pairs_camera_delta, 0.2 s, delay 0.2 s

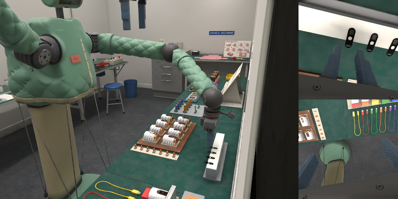R -44 -229 682, 3 94 33, -33 32 -89, 110. L 281 191 1027, 3 94 33, -40 32 -86, 25. Camera 624, -3 -94 -33

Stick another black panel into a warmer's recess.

R: position x=+0 y=+0 z=+0 rotation rx=+0.1 ry=+0.0 rz=+0.0 | L: position x=+1 y=+19 z=+7 grip=-1
